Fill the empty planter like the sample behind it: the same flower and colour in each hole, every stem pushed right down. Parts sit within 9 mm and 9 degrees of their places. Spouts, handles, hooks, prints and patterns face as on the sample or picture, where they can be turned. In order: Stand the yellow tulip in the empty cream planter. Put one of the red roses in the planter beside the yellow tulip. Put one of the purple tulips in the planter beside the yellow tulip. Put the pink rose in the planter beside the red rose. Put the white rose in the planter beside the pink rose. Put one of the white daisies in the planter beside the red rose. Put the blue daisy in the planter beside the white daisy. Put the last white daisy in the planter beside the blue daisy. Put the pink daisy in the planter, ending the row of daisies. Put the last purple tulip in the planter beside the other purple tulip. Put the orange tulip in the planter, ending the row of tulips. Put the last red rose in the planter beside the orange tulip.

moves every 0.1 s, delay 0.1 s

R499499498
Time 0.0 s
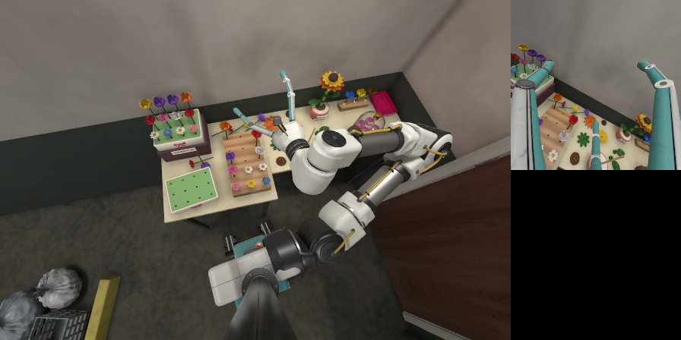C569 R509626355467529590594507532175t500404700i583548700m417548700e614622315

R499497498
R499492497e503504501
R499484497e500501504
R499477497e499497506
R499470497501500500500e498493506
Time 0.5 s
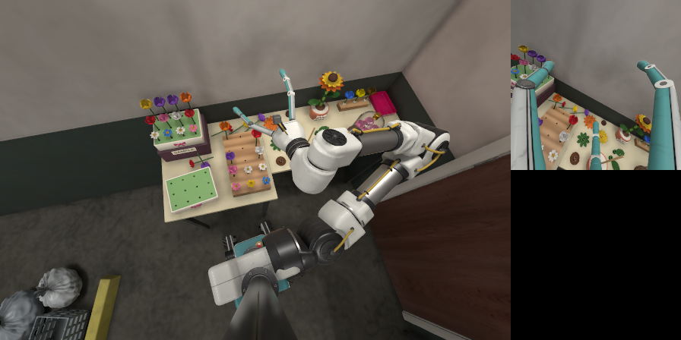C569 R509625355467529590594507532175t500404700i583548700m417548700e613623317

R499469498e499489504
R499469498e501486501
R499471499e502485500
R499472499e503484499
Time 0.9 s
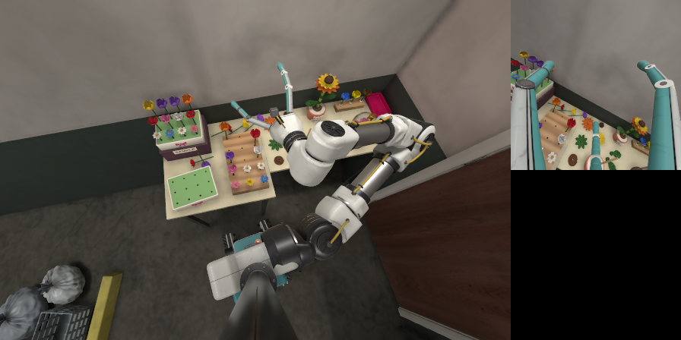C569 R507624360467529590594507532175t500404700i583548700m417548700e609627325

R498471499e502482499
R498470499e503481499
R499469498e502481499
R499469498e502481499
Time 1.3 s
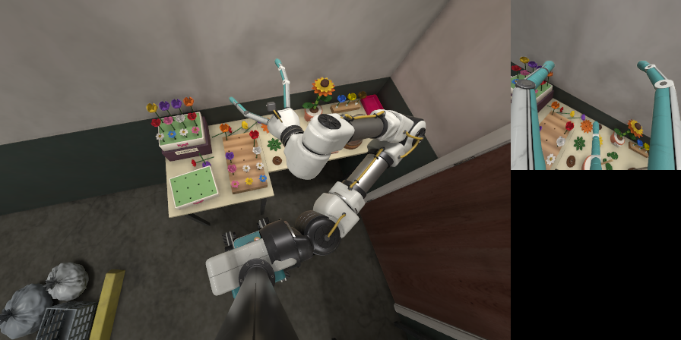C569 R506624364467529590594507532175t500404700i583548700m417548700e607629330

R499471499e503482499
R498471499e503481499
R498470499e502481500
R498470498e501481500
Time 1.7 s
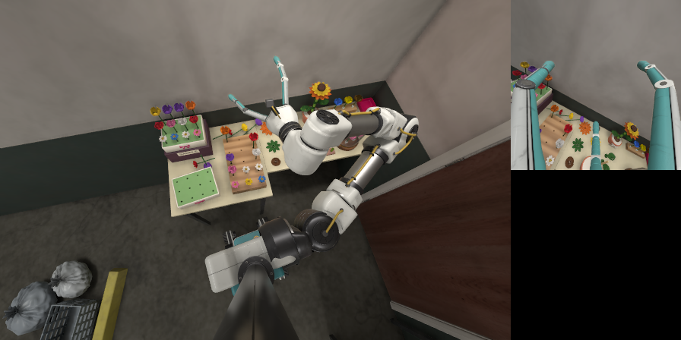C569 R505624366467529590594507532175t500404700i583548700m417548700e604631334

R499473498e501485501
R499479498e503487500
R499487498e505495499
R499493498500500500500e503500498
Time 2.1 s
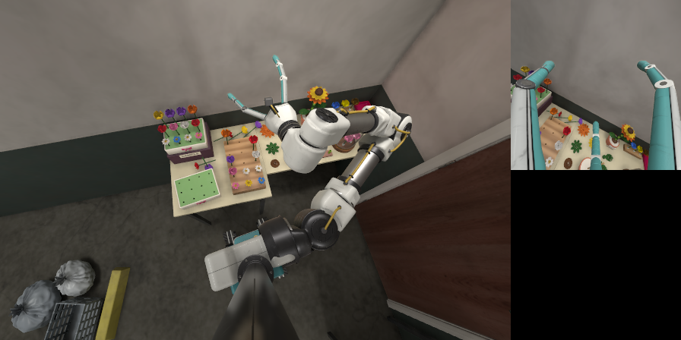C569 R504625367467529590594507532175t500404700i583548700m417548700e602634337

hold
hold
hold
hold
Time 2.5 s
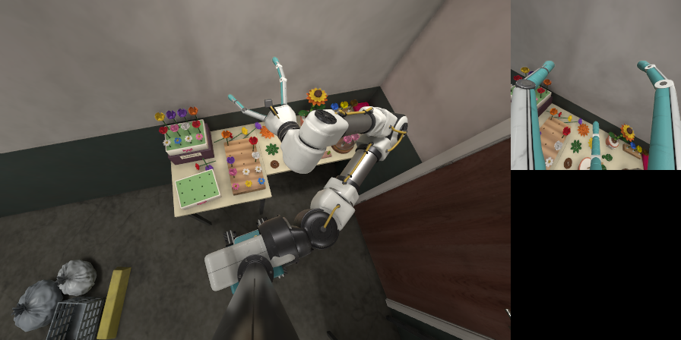C569 R504626367467529590594507532175t500404700i583548700m417548700e602636337

B499498505
B495494518
B491487535
R501499499 B487481550
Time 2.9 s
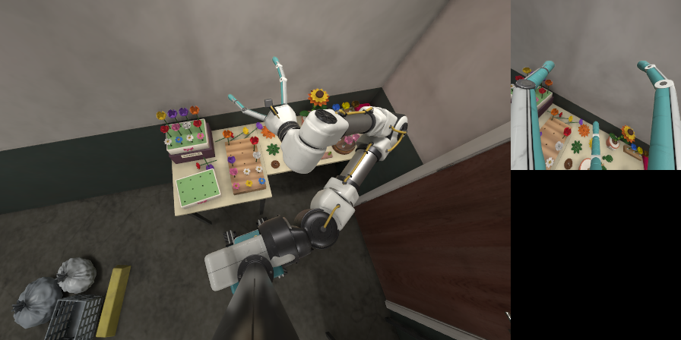C569 R505626367467529590594507532175t500404700i583548700m417548700e603636337

B485477560
B484476566
B484476565
B485479559
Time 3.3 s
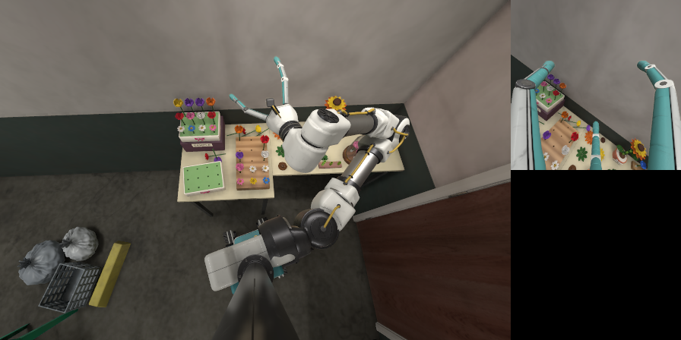C569 R506626368467529590594507532175t500404700i583548700m417548700e605637337

B488483548
B492489533
B496495516
hold
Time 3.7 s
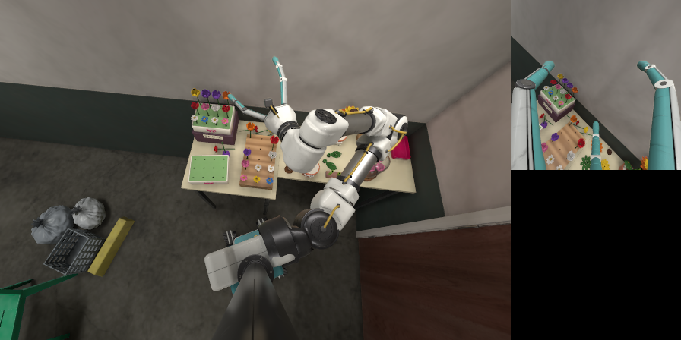C569 R504626367467529590594507532175t500404700i583548700m417548700e600636337

hold
hold
hold
hold
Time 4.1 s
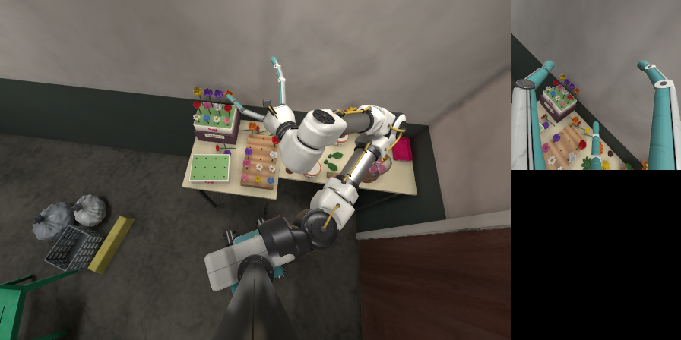C569 R503625367467529590594507532175t500404700i583548700m417548700e600635338

R501507501498498495500t500501500i499499500m501499500 B500500500
R501516504495496490500t500507500i494497500m506497500
R502529512492494485500t500512500i490494500m510494500
R504540519491493484500t500511500i490495500m510495500
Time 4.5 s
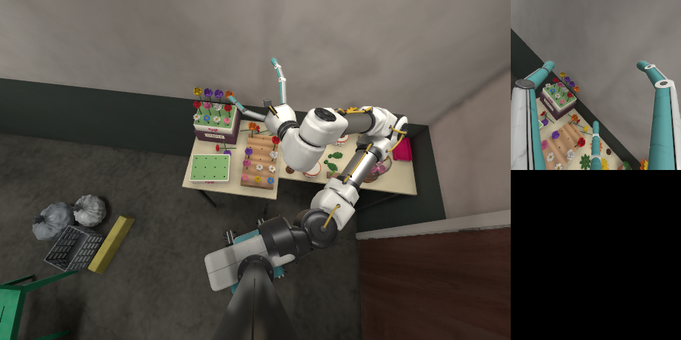C569 R504628368467532589594503534174t500406700i581547700m419547700e602637337

R507549526491492484500t500511500i491495500m509495500
R509555530491492485500t500511500i490495500m509495500
R510557533492492486500t500511500i491494500m509494500
R511558534492492487500t500511500i491494500m509494500
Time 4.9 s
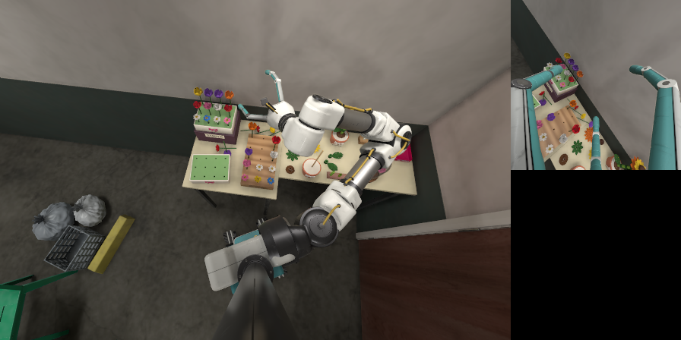C569 R507646377467549581590489543139t500424700i566538700m434539700e611646330

R511558535493492488500t500511500i491494500m509494500
R511558535493492488500t500511500i490495500m510495500
R511558535494492489500t500511500i490495500m510495500
R511558535494492490500t500511500i490495500m510495500
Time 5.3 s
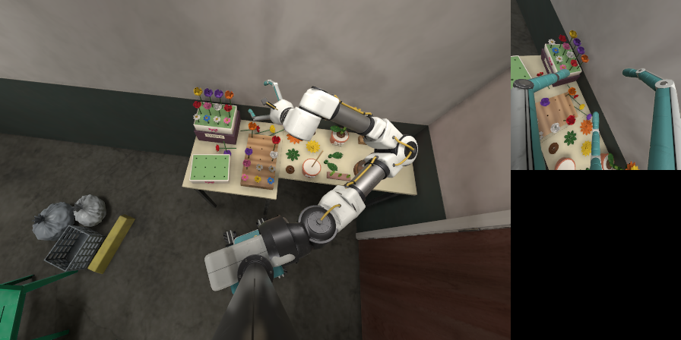C569 R510664387468559574584482551115t500437700i556532700m444532700e616651324

R512559535494492490500t500511500i490494500m510494500
R512559534494492491500t500511500i490494500m510494500
R511559534494493491500t500512500i490494500m510494500
R511559534494493491500t500512500i490494500m510494500e499508501
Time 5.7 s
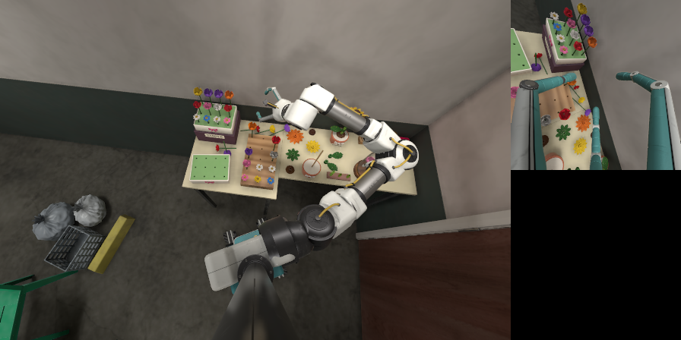C569 R514685399468568566576477560087t500451700i543525700m456525700e618655321

R511559533495492491500t500501500i498499500m502499500e497509503
R512560533495492492500t500513498i483490497m517490497e494513505
R512560532494491492500t500503500i498499500m502499500e491516508
R512561531494491492500t500509498i489494498m511494498
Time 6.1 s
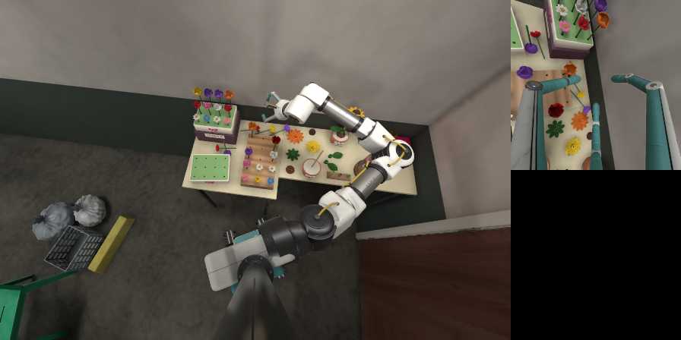C569 R518705410470575559568474568066t500460700i534520699m466520699e617658323

R511561530494491492500t500497501i504502501m496502501
R511562529494491491500
R511562527493490491500t500496501
R511564525493489491500
